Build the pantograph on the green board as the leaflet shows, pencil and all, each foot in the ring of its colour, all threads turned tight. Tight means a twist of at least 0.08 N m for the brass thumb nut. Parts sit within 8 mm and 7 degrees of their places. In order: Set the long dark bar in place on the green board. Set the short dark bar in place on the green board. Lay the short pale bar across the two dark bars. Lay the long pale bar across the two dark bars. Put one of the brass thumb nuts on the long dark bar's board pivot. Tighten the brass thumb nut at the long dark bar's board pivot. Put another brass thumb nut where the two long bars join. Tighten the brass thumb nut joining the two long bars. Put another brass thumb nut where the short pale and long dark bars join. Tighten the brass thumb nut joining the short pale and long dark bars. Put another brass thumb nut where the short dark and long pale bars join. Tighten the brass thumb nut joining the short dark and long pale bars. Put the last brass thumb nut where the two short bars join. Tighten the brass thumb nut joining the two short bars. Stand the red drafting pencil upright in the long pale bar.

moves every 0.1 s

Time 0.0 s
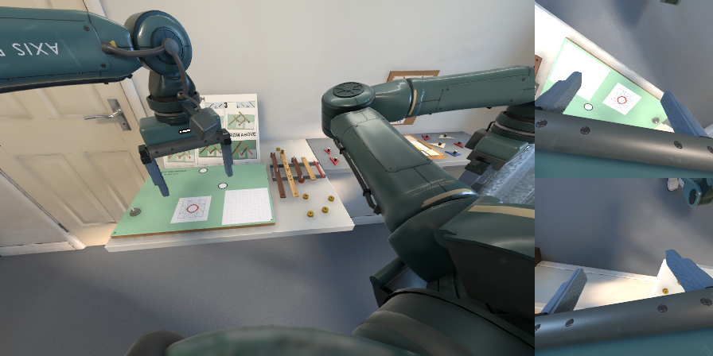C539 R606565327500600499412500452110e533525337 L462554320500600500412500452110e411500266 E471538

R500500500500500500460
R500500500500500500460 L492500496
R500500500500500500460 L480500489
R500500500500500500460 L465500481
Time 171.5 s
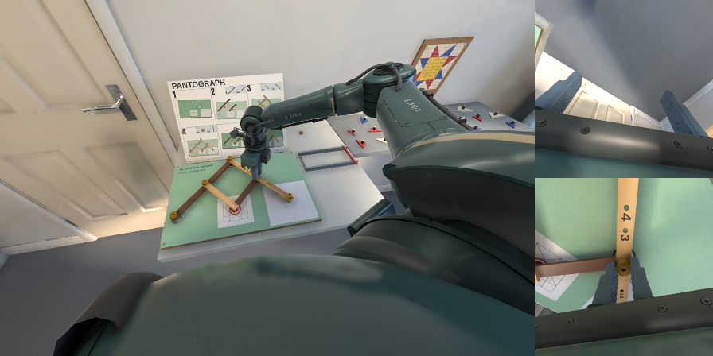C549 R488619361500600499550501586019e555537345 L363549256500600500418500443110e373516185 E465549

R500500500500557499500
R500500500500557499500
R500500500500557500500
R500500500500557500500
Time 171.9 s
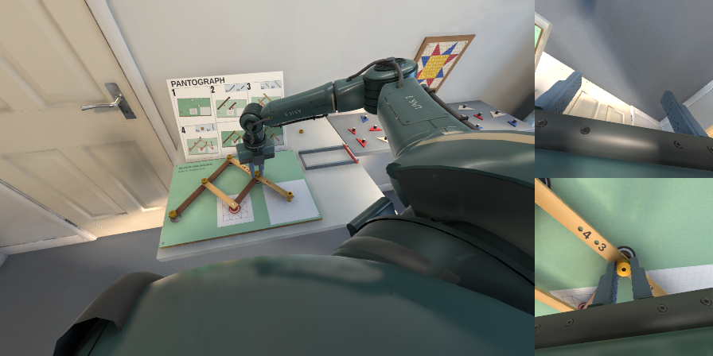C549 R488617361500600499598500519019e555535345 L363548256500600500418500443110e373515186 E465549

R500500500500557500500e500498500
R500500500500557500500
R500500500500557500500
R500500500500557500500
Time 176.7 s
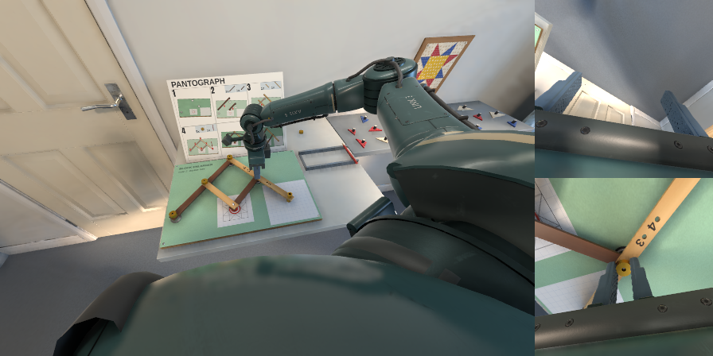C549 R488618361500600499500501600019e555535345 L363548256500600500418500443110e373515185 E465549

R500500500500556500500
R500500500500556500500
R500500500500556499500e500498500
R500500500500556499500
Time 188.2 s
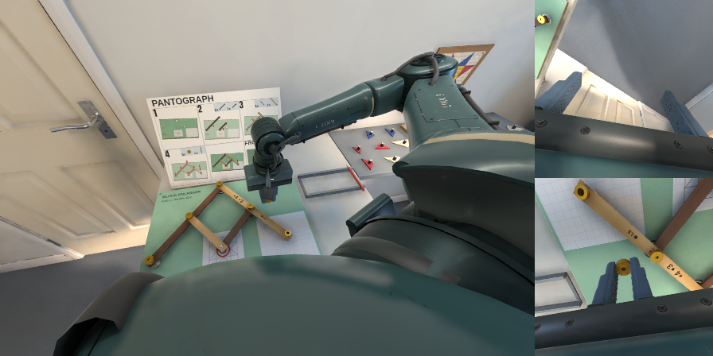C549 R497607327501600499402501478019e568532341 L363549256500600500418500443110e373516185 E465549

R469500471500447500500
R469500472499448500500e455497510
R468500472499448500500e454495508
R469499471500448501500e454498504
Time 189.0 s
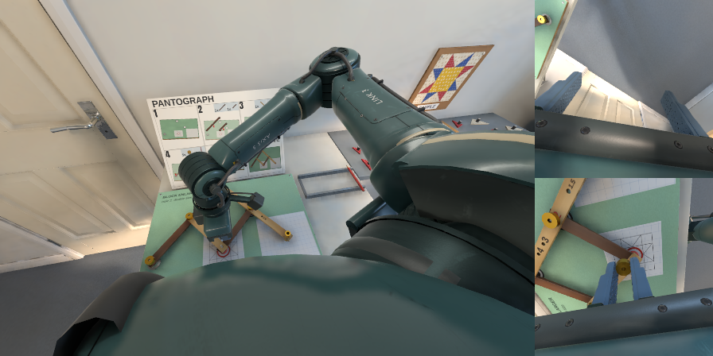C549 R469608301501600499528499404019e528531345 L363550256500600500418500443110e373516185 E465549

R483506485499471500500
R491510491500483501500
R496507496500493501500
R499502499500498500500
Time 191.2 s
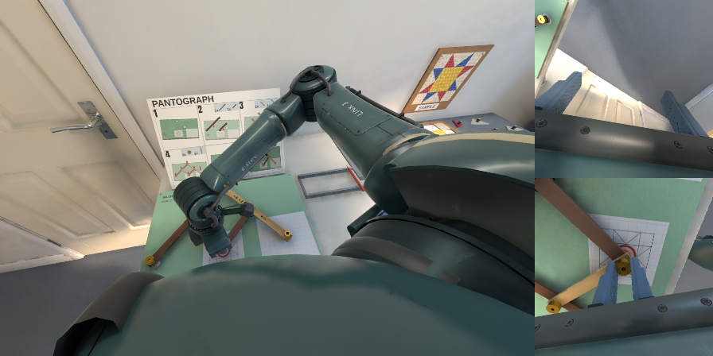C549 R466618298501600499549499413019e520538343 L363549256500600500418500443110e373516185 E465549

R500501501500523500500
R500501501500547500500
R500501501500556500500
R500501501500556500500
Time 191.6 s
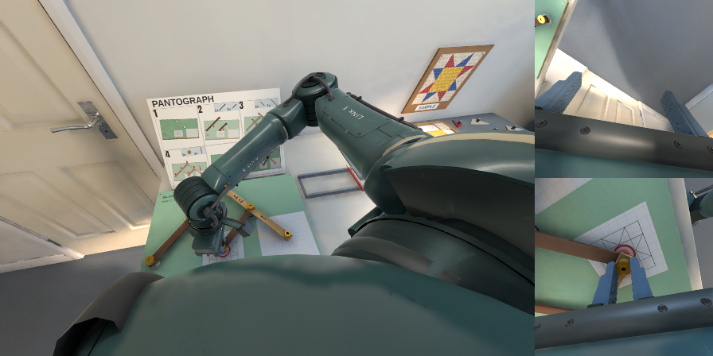C549 R466618298501600499486499401019e521541343 L363549256500600500418500443110e373516185 E465549

R500501500500557500500e504507501
R500501500500557500500
R501501500500556500500
R501501500500556500500
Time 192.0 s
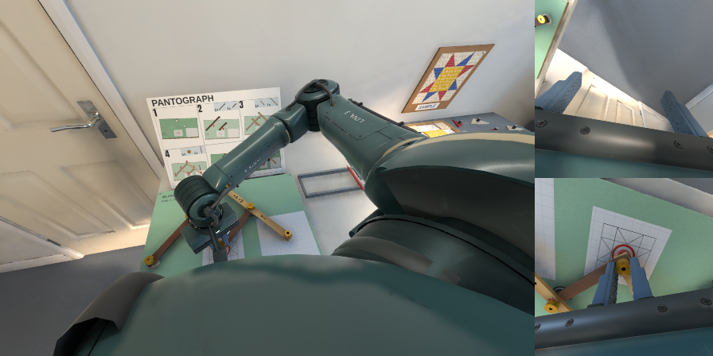C549 R466618298500600499416500445019e523544343 L363549256500600500418500443110e373516185 E465549

R501501500500556499500
R501501500500556499500
R501501500500557500500
R501501499500556500500
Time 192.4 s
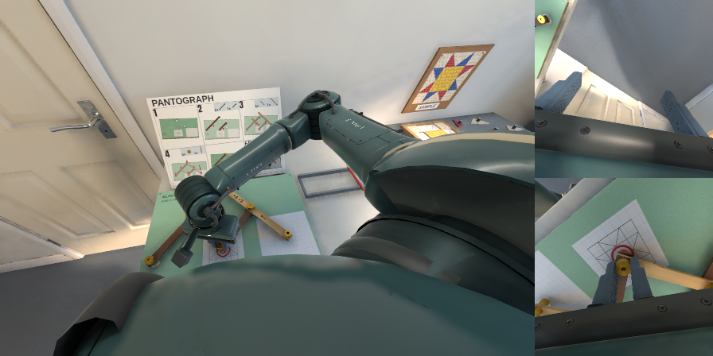C549 R466618298500600499404501526019e525549343 L363549256500600500418500443110e373516185 E465549

R501501499500556500500e503508499
R501501499500556500500
R501501499500557500500
R501501499499556500500
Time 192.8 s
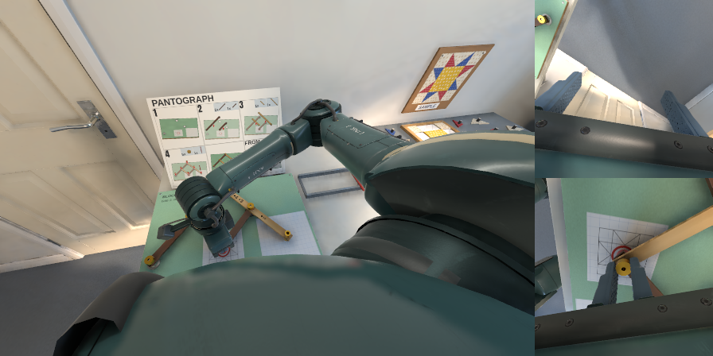C549 R467618298500600500455501590019e526553342 L363549256500600500418500443110e373516185 E465549

R500501499499556500500
R500501499500557500500
R500501499500556500500
R500500499500556500500
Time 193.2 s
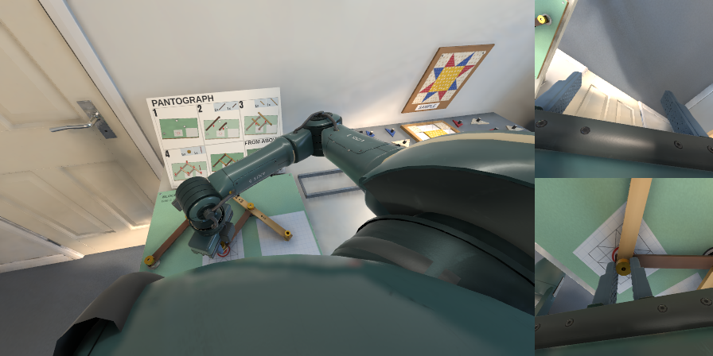C549 R467618298501600500538500593019e528560340 L363549256500600500418500443110e373516185 E465549

R499500499499556500500
R499500499499556500500e502512495
R499500500500556500500
R499500500500556500500
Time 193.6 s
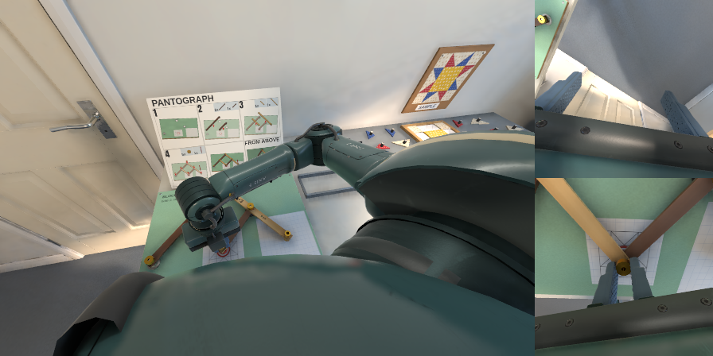C549 R467618298501600499594499534019e529565338 L363549256500600500418500443110e373516185 E465549

R500500499500556500500
R500500499500553500500
R500500500500533500500
R499500500500512500500
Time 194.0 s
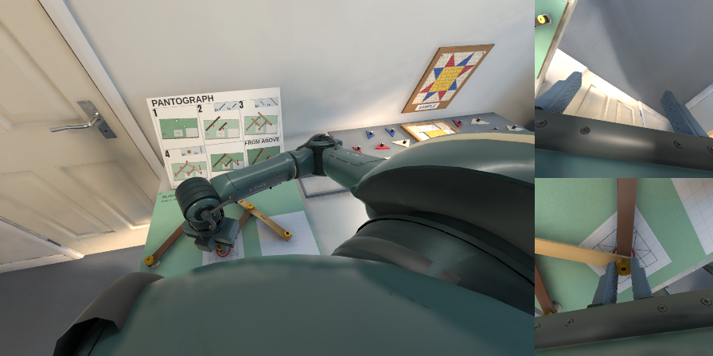C549 R466618297501600499597499474019e530571335 L363549256500600500418500443110e373516185 E465549

hold
R500500500
R500500500500500500510
hold
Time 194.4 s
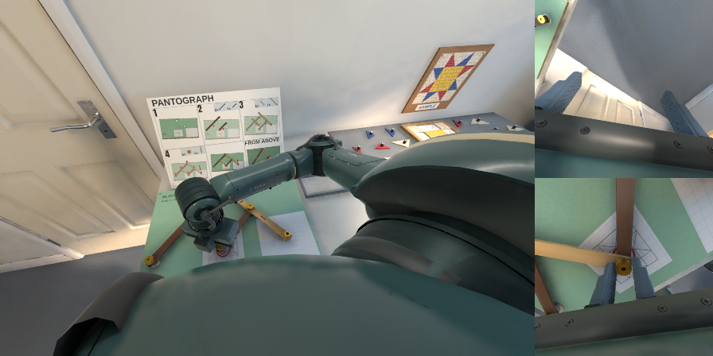C549 R466618297501600499596499473027e530571335 L363549256500600500418500443110e373516185 E465549

hold
hold
R500500500500496500500
R500500501500476500500
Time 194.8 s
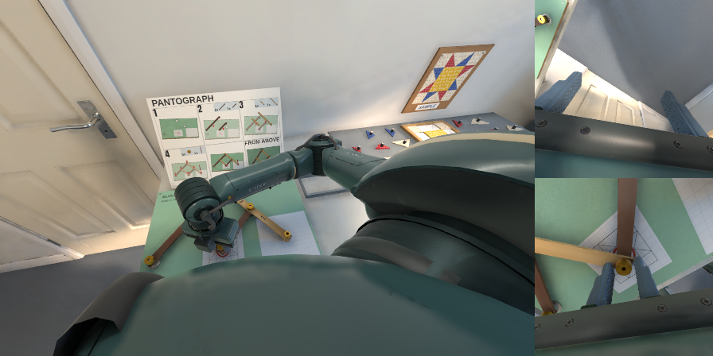C549 R466618297501600499597499475029e530571335 L363549256500600500418500443110e373516185 E465549

R501500502500455500500
R501500501500445500500
R500500500500443500500
R499500500500443500500e496482508
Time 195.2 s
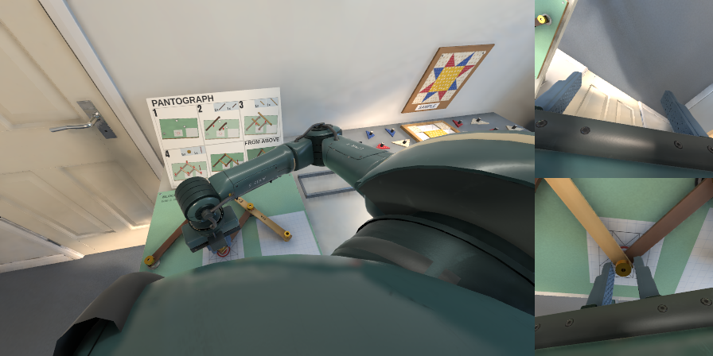C549 R466618298501600499582500557029e529565338 L363549256500600500418500443110e373516185 E465549

R500500500500443500500
R500499500500443500500
R500499500499443500500
R500500500500443500500
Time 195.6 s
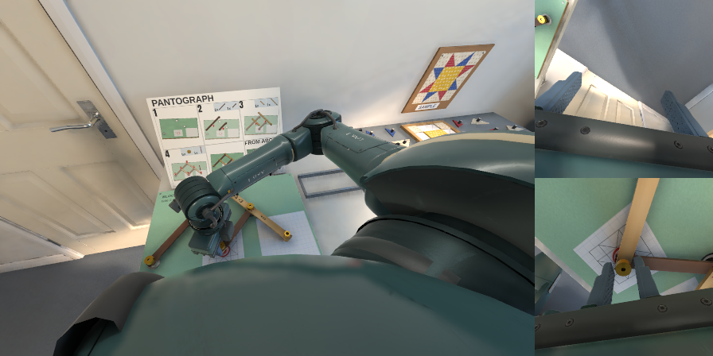C549 R466618298501600499510501599029e527559341 L363549256500600500418500443110e373516185 E465549

R500500500500443500500
R500500499500443500500
R500500500500443500500
R500500500500443500500
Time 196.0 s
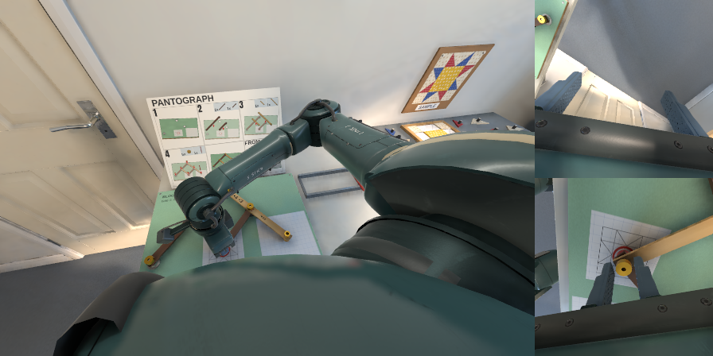C549 R466618298501600500432501573029e526553342 L363549256500600500418500443110e373516185 E465549

R500500500499443500500
R500500500499443500500
R500500501500443500500
R500500500500443500500
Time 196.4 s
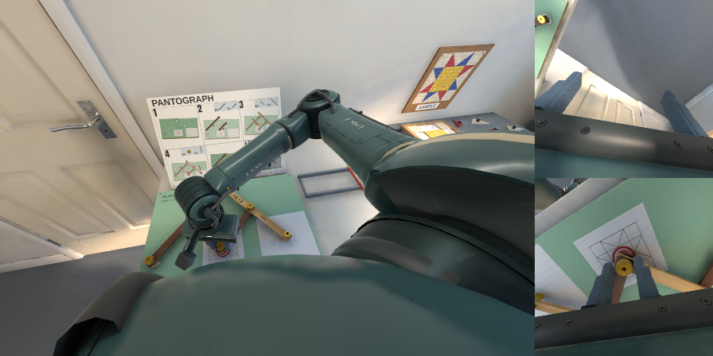C549 R466618298501600499400501496029e524548343 L363549256500600500418500443110e373516185 E465549

R500500500500443500500e494486501
R500500500500443500500
R500500500500443500500
R500500500500443500500
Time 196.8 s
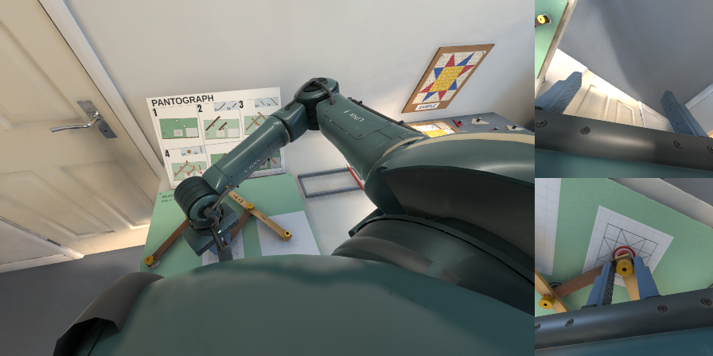C549 R466618298501600499437500422029e522543343 L363549256500600500418500443110e373516185 E465549

R500500500500447500500
R500499500500467500500
R500500500500488500500
hold
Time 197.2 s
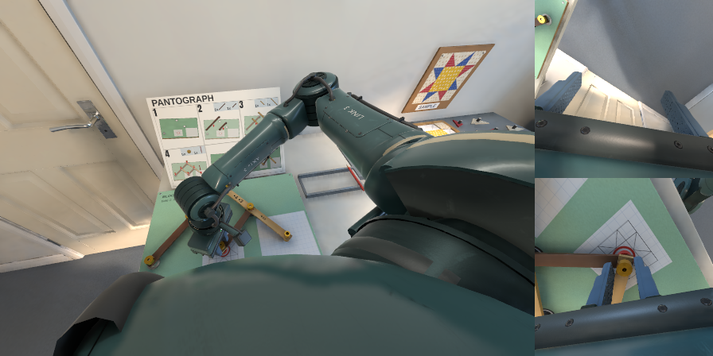C549 R466618298501600499474499404029e521540343 L363549256500600500418500443110e373516185 E465549

R500500500
R500500500500500500472
hold
hold
R500500500
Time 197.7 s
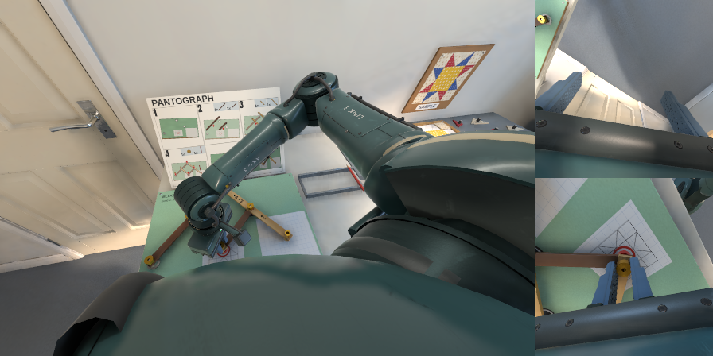C549 R466618298501600499474499404019e521541343 L363549256500600500418500443110e373516185 E465549

R500500500500504500500
R500500500500524500500
R500500500500546500500
R500500500500555500500
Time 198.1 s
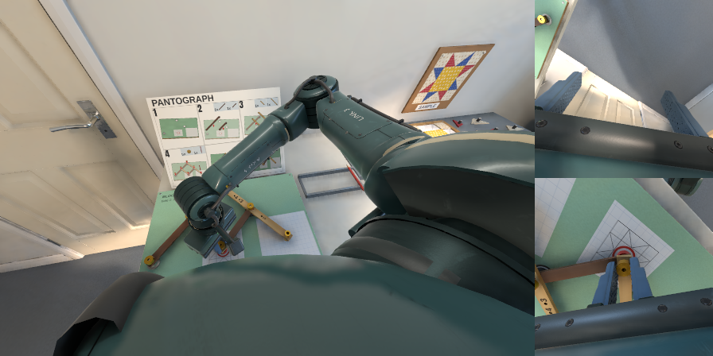C549 R466618298501600499442500418019e522543343 L363549256500600500418500443110e373516185 E465549

R500500500500557500500
R500500500500557500500e504508500
R500500500500557500500
R500500500500557500500
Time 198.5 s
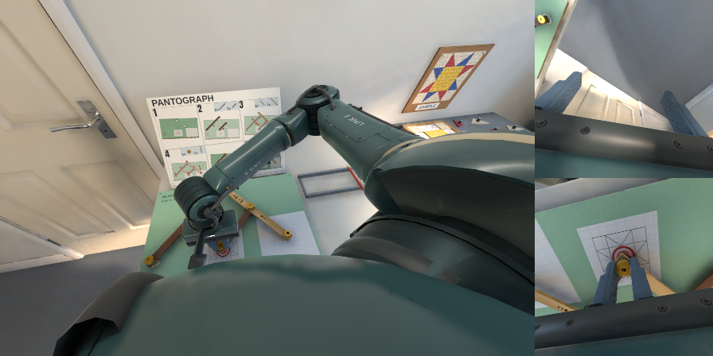C549 R466618298501600499400501490019e524547343 L363549256500600500418500443110e373516185 E465549

R500500500500557500500
R500500500500557500500
R500500500500557500500
R500500500500557500500
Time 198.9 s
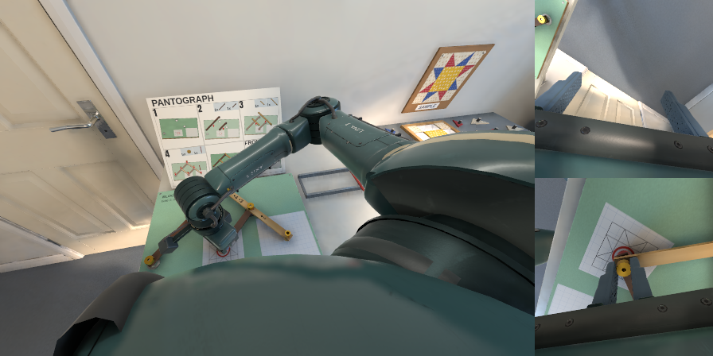C549 R466618298501600499427501569019e525553342 L363549256500600500418500443110e373516185 E465549

R500500500500557500500e503509498
R500500500500557500500
R500500500500557500500
R500500500500557500500
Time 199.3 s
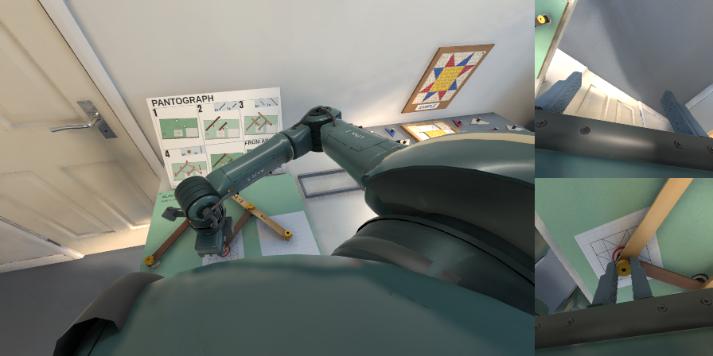C549 R466618298501600499504501600019e527558341 L363549256500600500418500443110e373516185 E465549

R500500499500557500500
R500500499500557500500
R500500500500557500500
R500500500500557500500
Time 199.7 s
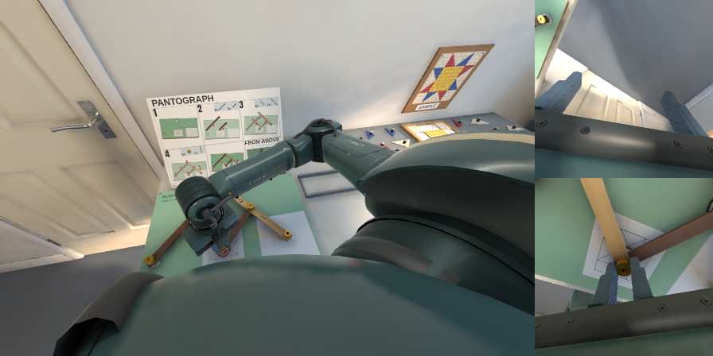C549 R466618298501600499578500562019e529564339 L363549256500600500418500443110e373516185 E465549

R500500500500557500500e502512495
R500500500500557500500
R500500500500553500500
R500500499500533500500
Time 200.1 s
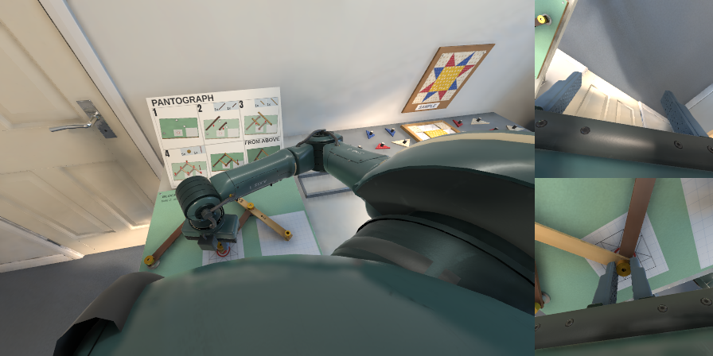C549 R466618298501600499599499484019e530570336 L363549256500600500418500443110e373516185 E465549

R500500500500512500500
R500500500
hold
hold
hold
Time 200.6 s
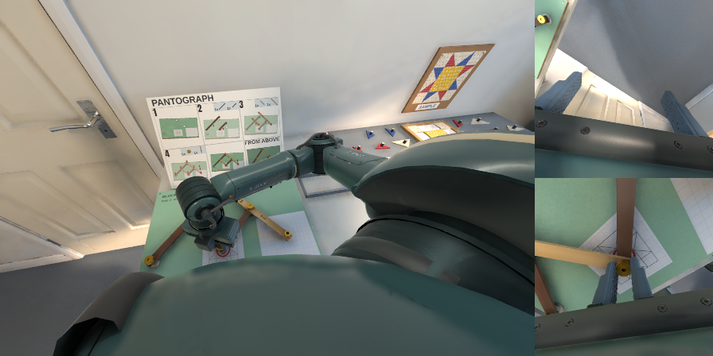C549 R466618298501600499596499473019e530571336 L363549256500600500418500443110e373516185 E465549

R500500500500500500510
hold
hold
hold
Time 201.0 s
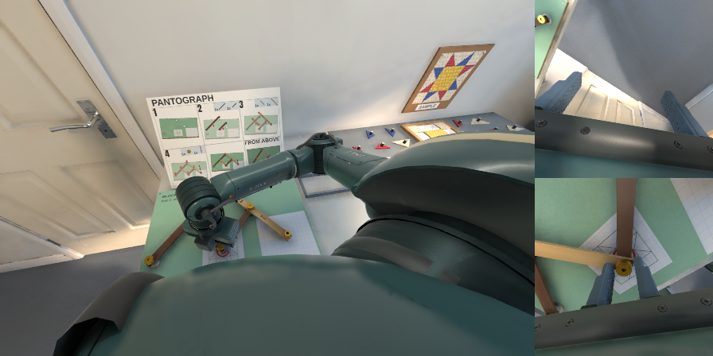C549 R466618298501600499596499473029e530571336 L363549256500600500418500443110e373516185 E465549

R500500500500487500500
R500500500500464500500
R500500500500449500500
R500500500500444500500
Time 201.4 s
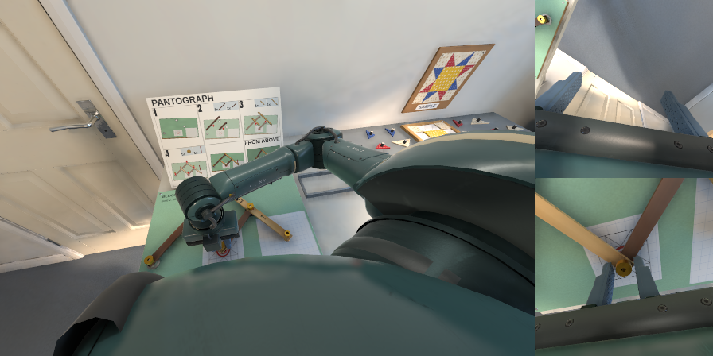C549 R466618298501600499596500529029e529567337 L363549256500600500418500443110e373516185 E465549

R500500500500443500500
R500500500500443500500
R500500500500443500500
R500500500500444500500e495483505
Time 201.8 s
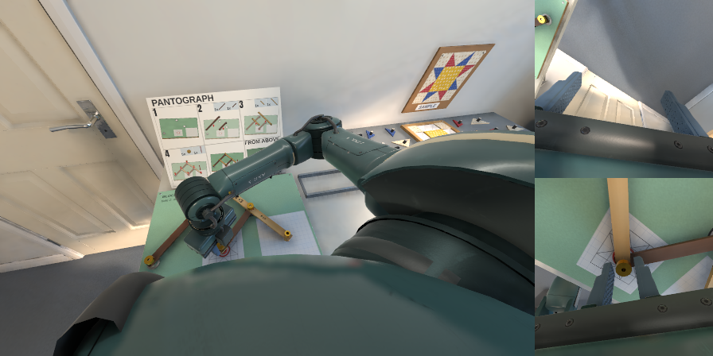C549 R466618298501600499541500591029e528561340 L363549256500600500418500443110e373516185 E465549

R500500500500443500500
R500499500500443500500
R500500500500443500500
R500500500500443500500
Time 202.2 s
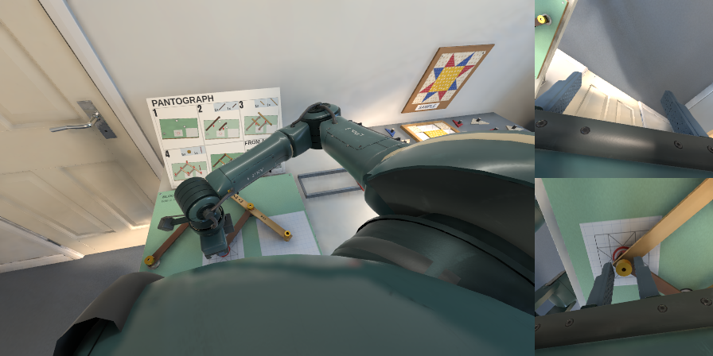C549 R466618298501600499458501591029e526555342 L363549256500600500418500443110e373516185 E465549

R500500500500443500500
R500500500500443500500
R500500500500443500500
R500500500500443500500
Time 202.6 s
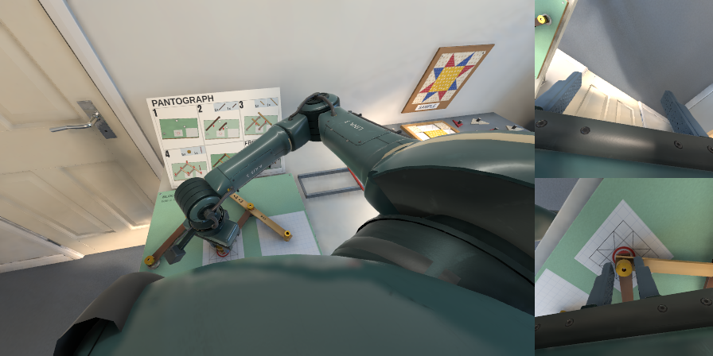C549 R466618298501600500404501528029e524550343 L363549256500600500418500443110e373516185 E465549

R500499500499443500500
R500500500500443500500
R500500500500443500500
R500500500500443500500
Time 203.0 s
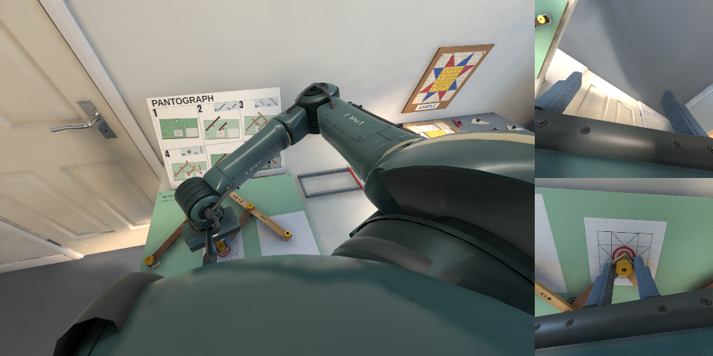C549 R466618298500600499416500446029e523545343 L363549256500600500418500443110e373516185 E465549

R500500500500443500500
R500500500500443500500
R500500500500456500500
R500500501500478500500
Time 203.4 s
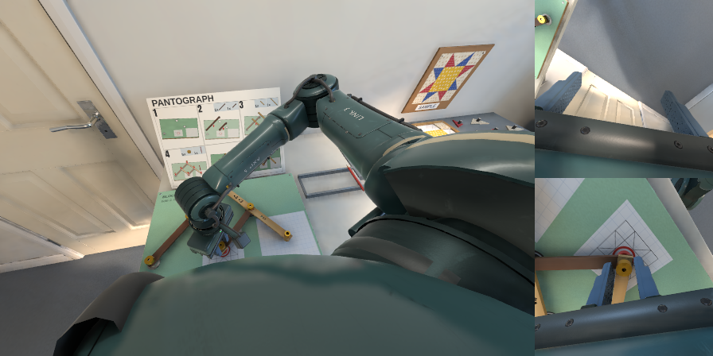C549 R466618298500600499468499405029e522541343 L363549256500600500418500443110e373516185 E465549

hold
hold
hold
R500500500500501500472
hold
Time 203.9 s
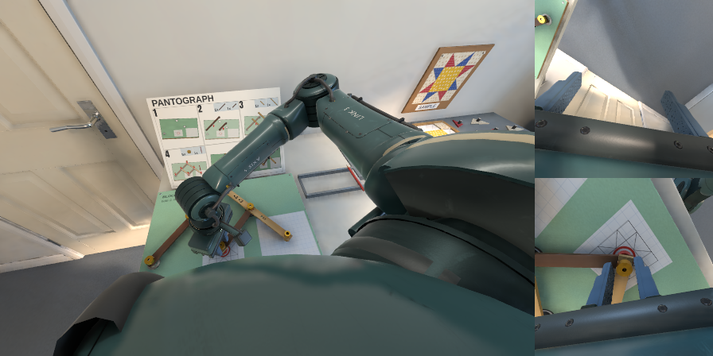C549 R466618298500600499473499404025e522541343 L363549256500600500418500443110e373516185 E465549

hold
hold
hold
hold
R500500500500512500500e499498500
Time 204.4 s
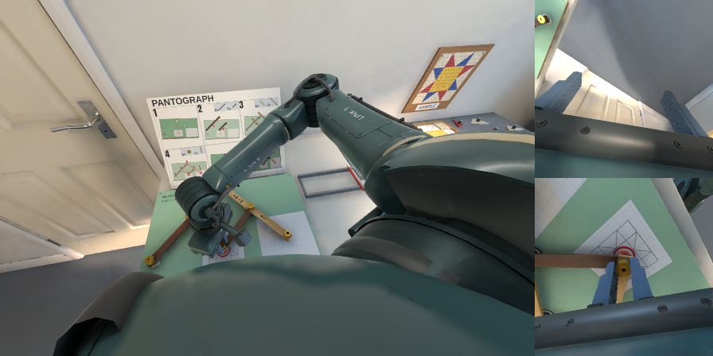C549 R466618298500600499473499404019e522541343 L363549256500600500418500443110e373516185 E465549

R500500500500535500500
R500500500500551500500
R500500500500557500500
R500500500500557500500
